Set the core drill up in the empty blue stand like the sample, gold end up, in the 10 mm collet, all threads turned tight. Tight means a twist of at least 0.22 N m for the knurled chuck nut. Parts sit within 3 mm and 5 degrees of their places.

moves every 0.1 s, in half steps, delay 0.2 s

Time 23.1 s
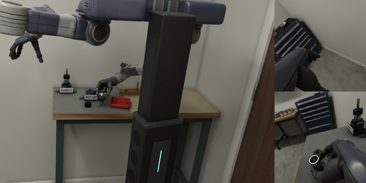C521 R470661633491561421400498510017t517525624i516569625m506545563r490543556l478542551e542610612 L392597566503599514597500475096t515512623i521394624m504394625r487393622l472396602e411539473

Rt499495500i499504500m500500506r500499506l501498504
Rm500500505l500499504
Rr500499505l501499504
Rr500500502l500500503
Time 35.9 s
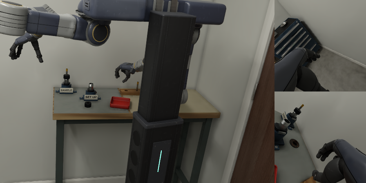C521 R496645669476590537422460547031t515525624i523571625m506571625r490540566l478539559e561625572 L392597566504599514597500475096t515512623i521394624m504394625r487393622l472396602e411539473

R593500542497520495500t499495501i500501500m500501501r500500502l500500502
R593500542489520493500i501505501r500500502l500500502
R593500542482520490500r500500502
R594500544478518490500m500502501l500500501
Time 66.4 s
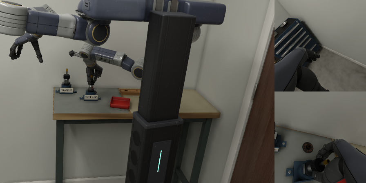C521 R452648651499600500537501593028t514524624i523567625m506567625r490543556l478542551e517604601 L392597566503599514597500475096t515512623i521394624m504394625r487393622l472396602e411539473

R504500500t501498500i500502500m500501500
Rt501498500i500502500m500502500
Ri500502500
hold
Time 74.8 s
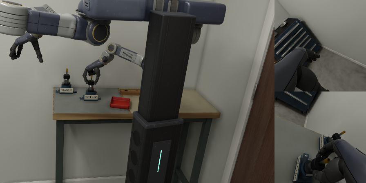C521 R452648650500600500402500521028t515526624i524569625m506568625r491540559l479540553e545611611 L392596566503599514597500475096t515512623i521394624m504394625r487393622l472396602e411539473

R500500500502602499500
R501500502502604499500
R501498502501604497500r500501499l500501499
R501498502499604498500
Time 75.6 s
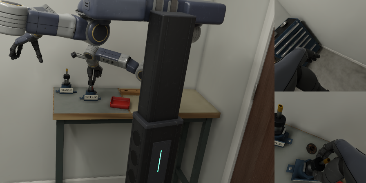C521 R452649650499600500520500598027t514525624i524568625m506567625r490542556l478542551e523607602 L392597566503599514597500475096t515512623i521394624m504394625r487393622l472396602e411539473

R504498500499530498500t501500500i500501500m500499500r500499500
Rt500498500i500502500m500501500r500499500
Rt501498500i500503500m500503500
hold
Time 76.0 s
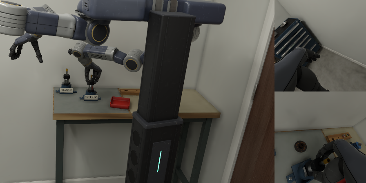C521 R452648651500600501562500578029t513524624i524568625m506568625r490542556l478542551e509596601 L392597566503599514597500475096t515512623i521394624m504394625r487393622l472396602e411539473

Ri500499500m500501500
R501500497500476500500t502496500i500504500m500505500r500499502l500499503
R502500499500440500500r500499506
R506500499498416501500t501497500r500500505l501498506e585566510
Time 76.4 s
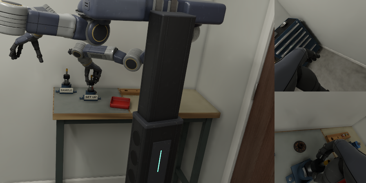C521 R452648651500600500562500578035t513520624i524571625m506570625r490542556l478542551e509595601 L392596566503599514597500475096t515512623i521394624m504394625r487393622l472396602e411539473

R506498499498404501500i500502500r500500503l500499503
R505498497500398500500t500501500m500501500r500500502l500500503
R501498497500398500500r500500502l500500502
R501498497500398500500r500500502
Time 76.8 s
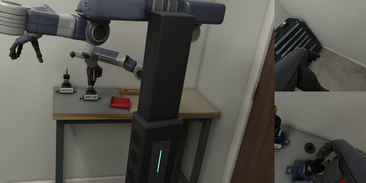C521 R452649651500600500509500600043t515517624i524575625m506575625r490541561l478540556e526608603 L392596566503599514597500475096t515512623i521394624m504394625r487393622l472396602e411539473

R502498499500398500500r500500502
R503500501500400500500r500500502l500500501e543502525
R503500501499400503500r500500502
R503498501498402501500
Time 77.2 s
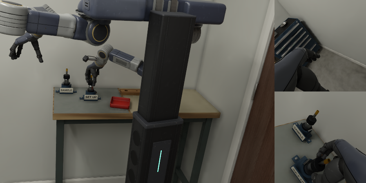C521 R452649650501600500436501576042t515518624i524575625m506576625r490541564l478540558e541615603 L392597566504599514597500475096t515512623i521394624m504394625r487393622l472396602e411539473

R503498501498402501500l501499501
R503498501498402501500t500502500m500499500
R503498501498400501500t501511499i499496500m500495499r500500499l501500499
R502496499498402501500t500505500i500496500m500495500r500499500l501500500
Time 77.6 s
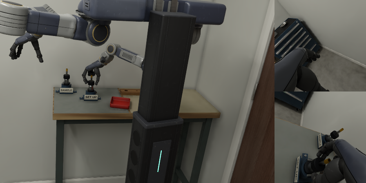C521 R452649650501600500401500511042t515518624i524575625m506576625r490541566l478540559e544611612 L392596566503599514597500475096t515512623i521394624m504394625r487393622l472396602e411539473

R502496499500414500500t500504500i500496500m500496500l500500501
R501496497500436500500t499498500i500496500m500496500r500500501
R502496496498468501500i500501500m500496500
R503496498m500496500
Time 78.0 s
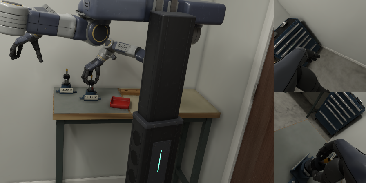C521 R452649651500600500418501443033t515524624i524572625m506571625r490540566l479539559e533596623 L392597566503599514597500475096t515512623i521394624m504394625r487393622l472396602e412539473

R504498500500498500500t500503500i500499500m501500500
Rt501514497i499493499m500495498r500500498l500500498
Rt501518496i499491499m500493497r500500497
R503500498500510500500t501516496m500492497l501500497
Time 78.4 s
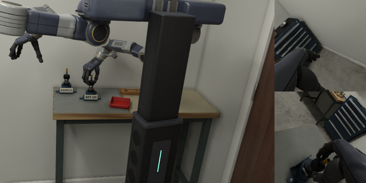C521 R452648650500600499427500432033t515522624i524572625m506569625r490540566l479539560e528591624 L392596566503599514597500475096t515512623i521394624m504394625r487393622l472396602e412539473

R503498498500536500500t501518495i499491498m500490497r500500497
R504500500502562499500t502522493i499490497m499489496r500500497l501501497
R504500500502584499500t503522494m499489496
R503500498501598502500t503523493i498489497m499488496r500500497l500500498
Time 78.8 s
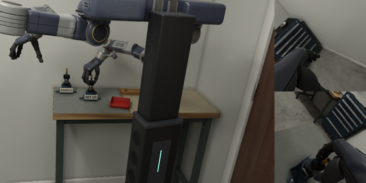C521 R452649651500600499419500441029t514525624i524569625m507568625r490540563l479539557e532595623 L392597566503599514597500475096t515512623i521394624m504394625r487393622l472396602e412539473

R502500499501600502500t504526492i498487497m500487495l500500498
R502500499500600500500t504530489i498485496m500485494r500500497l500500498
R502500499500600500500l500501498
R502500499500600500500r499501498l500501498
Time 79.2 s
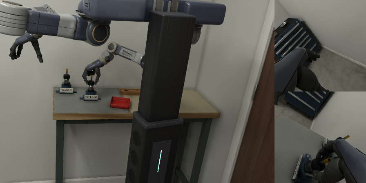C521 R452649650500600500400500507028t514526624i524569625m506568625r491540560l479540554e544610613 L392596566503599514597500475096t515512623i521394624m504394625r487393622l472396602e412539473

R503500501500600500500t505530489
R501500502502600499500
R501500502501602497500m499485494r500501499l500501499
R501500502499604498500e426468505
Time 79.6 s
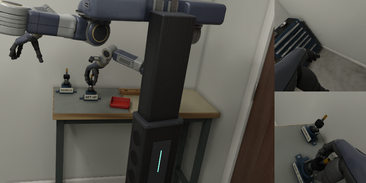C521 R452649650499600499432500574028t514526624i525568625m506568625r490541557l479541552e542615604 L392596566503599514597500475096t515512623i521394624m504394625r487393622l472396602e411539473

R501500502502604499500
R504498502501604497500t505531488r500502499
R504498502499596498500
R503500501499586498500t505528490i498487496m500487495
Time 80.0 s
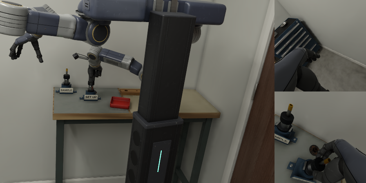C521 R452649650499600500504500600027t514525624i524568625m505567625r490542556l478542551e527609603 L392596566503599514597500475096t515512623i521394624m504394625r487393622l472396602e411539473

R504500500501558497500t502513497i499494499m500494498r500499500
R504498500501524497500t501500500i500501500m500501500
Rt501498500i500502500m500502500
Rt501498500i500503500m500502500
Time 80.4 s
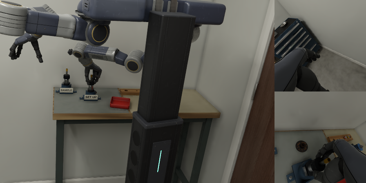C521 R452649651500600501560500580028t514525624i524568625m505568625r490543556l478542551e510597602 L392597566503599514597500475096t515512623i521394624m504394625r487393622l472396602e411539473

hold
Rt501499500m500502500
R503498498498474501500t501496500i500504500m500505500r500499504l500499501
R503500498498440501500t501496500r500499503l501498505
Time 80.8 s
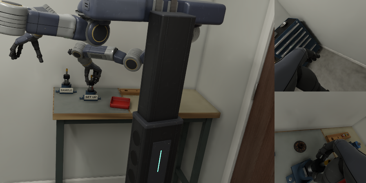C521 R452649651500600501562499578035t513521624i524571625m505570625r490542556l478542551e509596602 L392596566503599514597500475096t515512623i521394624m504394625r487393622l472396602e411539473

R506502499500416500500t501498500i500504500m501504500r500499507l500498504
R503498498500404500500l501498504e590556509
R503498498500400500500i499501500r500500503l501498503
R503500498500398500500r500500502
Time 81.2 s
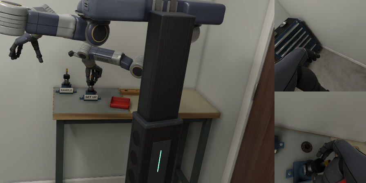C521 R452649651500600500527500596042t515517624i524575625m506575625r490541560l479540555e521606603 L392597566504599514597500475096t515512623i521394624m504394625r487393622l472396602e411539473

R501500497498398501500r500500502l500500502
R502498499498398501500
R503498501501398502500r500500502
R503498501501400502500l500501501
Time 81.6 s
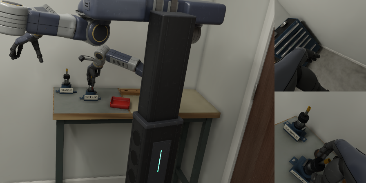C521 R452649650501600500451501587043t515518624i523576625m506576625r490540564l479538558e538614603 L392596566503599514597500475096t515512623i521394624m504394625r487393622l472396602e411539473

R503498501498402501500
R503500501498402501500
R503498501498400501500t500501500
R503498501497398499500t501511499i500495500m500495500r500500499l500500499
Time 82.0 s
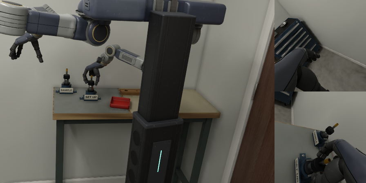C521 R452649650500600500404500529043t515518624i523576625m506576625r490540566l479539559e545613609 L392596566503599514597500475096t515512623i521394624m504394625r487393622l472396602e411539473

R502496499497402499500t500505500i500496500m500496500r499500500l500500501
R501496497498414501500t500504500i500496500m500496500l500500501
R501496497499436503500t499502500i500496500m500496500
R502494499501468502500t499499500i500496500m500496500
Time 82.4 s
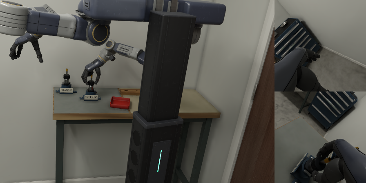C521 R452649651501600500411501455033t516524624i523572625m506572625r490540566l479539559e536600621 L392597566503599514597500475096t515512623i521394624m504394625r487393622l472396602e411539473

R503496498t500498500i500501500m500496500
R503498498500498500500t500504500i500498500m500499500
R504498500t501518496i499492498m500493497r500500498l501500498
Rt502525493i499488497m499490496r501500497
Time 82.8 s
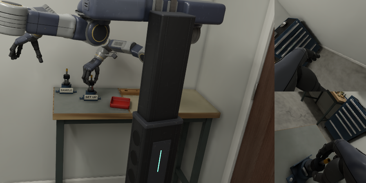C521 R452649650500600500428500431033t515522624i524570625m506569625r490540566l478539560e528591624 L392597566504599514597500475096t515512623i521394624m504394625r487393622l472396602e412539473

R504498500500512500500t502521494i499490497l501500497
R503498498500536500500t502521493i499489497m500489496r500500497l501500497
R503500498500560500500t502522493r500500497
R503500498500584500500i498489497r500500497l500500498e569566468
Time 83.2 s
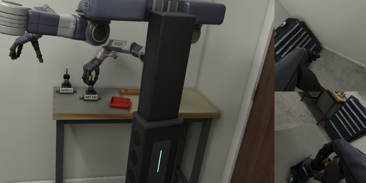C521 R452649651500600500426500433028t515526624i524569625m506569625r490540564l479539558e529592624 L392597566503599514597500475096t515512623i521394624m504394625r487393622l472396602e412539473

R503498498502598499500t503523493i498488497m499488496r500500497l500500498
R503498498500602500500t504526491i498487496m499487495l500500498
R502500499501600502500t504530489i498484496m499484494r500501497l500501498
R502498499500598500500l500501498
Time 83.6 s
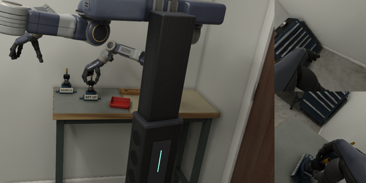C521 R452649650501600500401501486028t514526624i524569625m506569625r490540560l479539555e542606617 L392596566503599514597500475096t515512623i521394624m504394625r487393622l472396602e412539473

R502498499500596500500t504532488i498483495m500483494l500501498e479526450
R500500500502596499500r499501498
R502500499502600499500
R502500499502602499500
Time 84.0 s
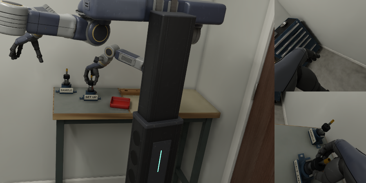C521 R452649650500600499418500558027t515526624i524568625m506568625r491541558l479541552e544615606 L392597566503599514597500475096t515512623i521394624m504394625r487393622l472396602e411539473

R501500502499604498500r500502499l500501499
R501498502499606498500
R501498502501604497500
R502500499501596497500
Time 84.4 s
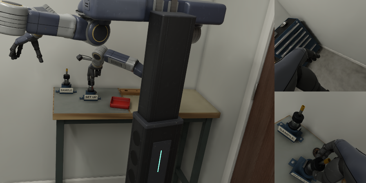C521 R452649650499600499482500598027t514525624i525567625m507567625r490542556l478541551e532612602 L392596566503599514597500475096t515512623i521394624m504394625r487393622l472396602e411539473

R502500499501588497500t506532488i497486496m499485494
R504498500501562497500t503516496i498493498m499493497
R503498498500528500500t501500500i500501500m500499500
Rt500499500i501502500m500502500
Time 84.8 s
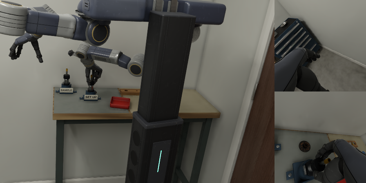C521 R452649651500600500552500585027t513525624i525567625m507567625r490543556l478542551e512599601 L392597566503599514597500475096t515512623i521394624m504394625r487393622l472396602e411539473

Rt501498500i501503500m501503500
Rt501498500
R503500498499498498500t501499500i500501500
R502500499499476498500t501495500i499504500m500505500r500498504l500499503
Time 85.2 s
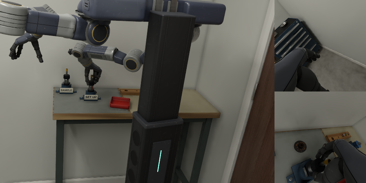C521 R452649651499600500563500578033t513521624i525569625m507569625r490543556l478542551e509596601 L392596566503599514597500475096t515512623i521394624m504394625r487393622l472396602e411539473

R502498499500444500500t501496500i499504500m499505500
R506498499500420500500t501498500i499504500r500498507l501498506
R506500499500404500500r500500504l500499503
R503500498498398501500r500500504e590550507
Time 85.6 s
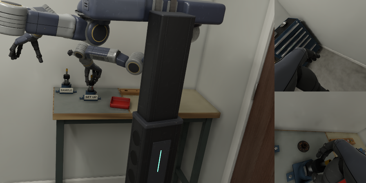C521 R451649651500600500545500589041t514517624i524573625m507574625r490542559l478541553e515602601 L392597566504599514597500475096t515512623i521394624m504394625r487393622l472396602e411539473

R501498497498398501500r500500502l500500502
R501498497500398500500t500501500r500500502
R502498499501400502500r500500502
R503498501501402502500l501500502
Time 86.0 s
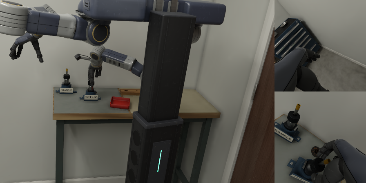C521 R452649651500600499471501596043t515517624i524575625m506576625r490541564l478540556e534613602 L392596566503599514597500475096t515512623i521394624m504394625r487393622l472396602e411539473

R503498501500402500500r500499501
R503498501498402501500
R503500501498402501500
R503498501498400501500i500501500
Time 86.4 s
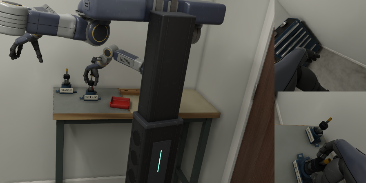C521 R452649650501600500413500549042t515518624i524575625m506576625r490541566l479540559e543615605 L392596566503599514597500475096t515512623i521394624m504394625r487393622l472396602e411539473

R502498499498398501500t501508499i499497500m500496499r500500499
R502498499498400501500t500504500i500497500m500496500r500500501
R502496499498410501500t500504500i500496500m500496500r500500501
R502494499498428501500t500502501i500496501m500496501
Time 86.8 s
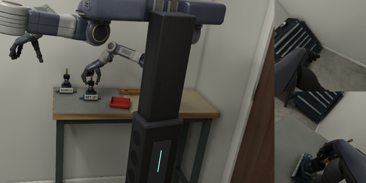C521 R452649651500600501403500475040t515520624i524575625m506575625r490540566l479540559e540605617 L392596566503599514597500475096t515512623i521394624m504394625r487393622l472396602e411539473

R502494496500462500500t500503500i500496500m500496500
R503496498500488500500t500504500i500495500m500495500
Rt500500499i500494500m500498500
Rt500509498i499495499m500496499r500500499
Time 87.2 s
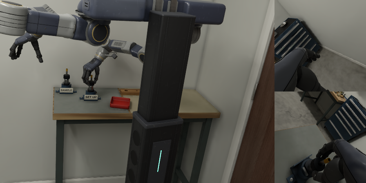C521 R452649651500600500428500431032t515523625i524570626m506570625r490540567l479540559e527591624 L392597566504599514597500475096t515512623i521394624m504394625r487393622l472396602e412539473

Rt501522494i498490497m500490496r500500497l500500498
Rt503534488i498484494m499484493
R504500500500516500500t503534487i498483494m499484493r500500497l501500497
R503498498500540500500t503533488r500500497
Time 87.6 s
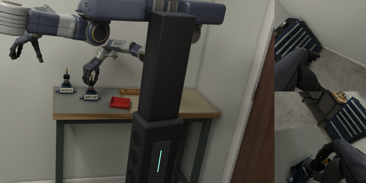C521 R452649650500600500429500430029t515524624i524569626m506568625r490540566l479540559e527591624 L392596566503599514597500475096t515512623i521394624m504394625r487393622l472396602e412539473

R503498498503566501500i498483495m500484494r500500497l501500498
R503500501503590501500r500500497l500500498
R503500501500600500500t505533488r500500497l500500498e558564453
R502500499500602500500
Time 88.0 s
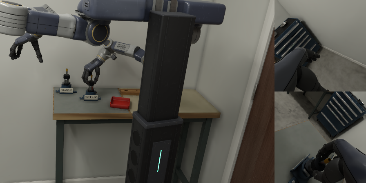C521 R452649650500600500412500453027t514526624i524568625m506568625r490540562l479540556e535600621 L392597566504599514597500475096t515512623i521394624m504394625r487393622l472396602e412539473

R502500499500600500500m499483493r500501497l500501498
R502500499500596500500
R502498499500596500500e479524450
R503500501500598500500r499501499l500501498
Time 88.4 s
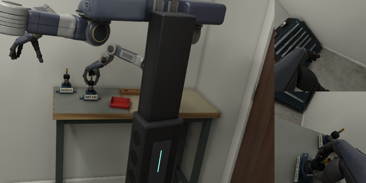C521 R452649650500600500404500528027t514526624i525568625m507568625r490540559l479540553e544612610 L392596566503599514597500475096t515512623i521394624m504394625r487393622l472396602e411539473

R503500501500600500500
R503500501502604499500
R501500502502606499500t506533487r500502499
R501500502502606499500
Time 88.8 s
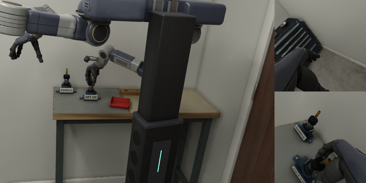C521 R452649650500600499448501585027t514526624i525568625m507568625r490541557l478541551e538615601 L392596566503599514597500475096t515512623i521394624m504394625r487393622l472396602e411539473

R502498503502604499500
R504498502499594498500
R503498501499584498500t506529490i497486496m499487495
R503498501499556498500t502513497i499494499m500494498
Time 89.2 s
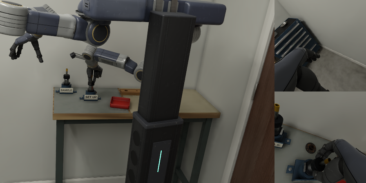C521 R452649650499600500525500597027t514525624i525567625m507567625r490543556l478542551e521607600 L392596566503599514597500475096t515512623i521394624m504394625r487393622l472396602e411539473

R504498500500522500500t500499500i500501500m500501500
Rt500498500i501502500m500502500
Rt501498500i500503500m500503500
Rt501499500i500503500
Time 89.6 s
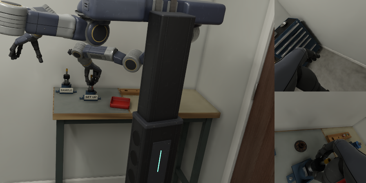C521 R452649651500600500562500578030t514524624i525568625m507568625r490543556l478542551e509597600 L392597566503599514597500475096t515512623i521394624m504394625r487393622l472396602e411539473

R502500499499498498500t501498500m500502500
R502500499499470498500t501495500i500505500m500505500r500498503l500499504
R503498498500436500500t501496500i499504500r500498506l500499503
R506500499500416500500t501498500r500499504l501498505
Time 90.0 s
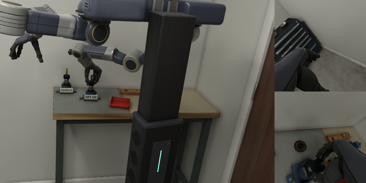C521 R452649651500600500562500579036t514520624i525571625m507571625r490543556l478542551e509596600 L392596566503599514597500475096t515512623i521394624m504394625r487393622l472396602e411539473

R506500499498404501500r500500502l500500503
R503498498498398501500t500501500r500500502l500500503e589548505
R501498497501398502500l500500503
R501500497501398502500r500500502l500500502
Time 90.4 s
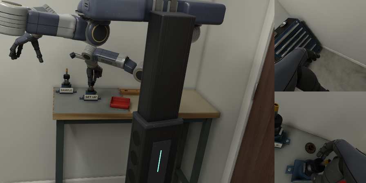C521 R452649651500600499506501600043t515517624i524575625m507576625r490541561l479540556e525610600 L392596566503599514597500475096t515512623i521394624m504394625r487393622l472396602e411539473

R502498499500400500500r500500502
R503498501500402500500r500500502l501500501
R503498501498402501500r500500502
R503498501498402501500
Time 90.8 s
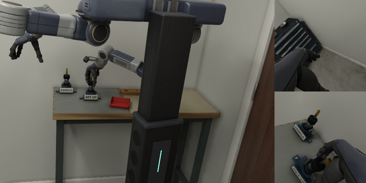C521 R452649650501600500434500575043t515518624i524575625m507576625r490541563l478540558e540616601 L392596566503599514597500475096t515512623i521394624m504394625r487393622l472396602e411539473

R501498502498402501500r500499501l500499501
R503498501498400501500t500502500i500499500m500499500
R502498499498398501500t501510498i500495499m500496499r500500499l500500499
R502498499498402501500t500505500i500495500m500495500r500500501l501500500
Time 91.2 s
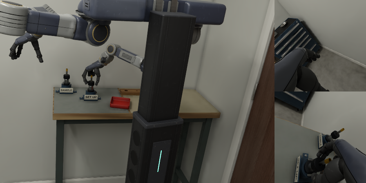C521 R452649650501600500401501510043t515518624i524575625m507576625r490541565l479540559e542612610 L392596566503599514597500475096t515512623i521394624m504394625r487393622l472396602e411539473

R502496499498414501500t500504500i500496500m500495500r500500501
R502496499498436501500t499497501i500497501m500496501
R503496498501468502500i500501500m500495500
R505496497501490502500t500510498i499495499m500496499r500500499l500500499
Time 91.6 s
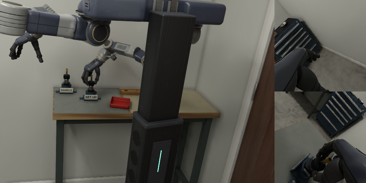C521 R452650651500600500419500442033t516523624i524571625m507571625r490540566l479539560e531597622 L392597566503599514597500475096t515512623i521394624m504394625r487393622l472396602e412539473

R506498499t502524494i499489497m499491496r500500497l500500497
Rt503529490i498486496m499488494
Rt503524492i499487497r500500497l501500497
R502498499500512500500t503522494m500488496r500500497l501500497
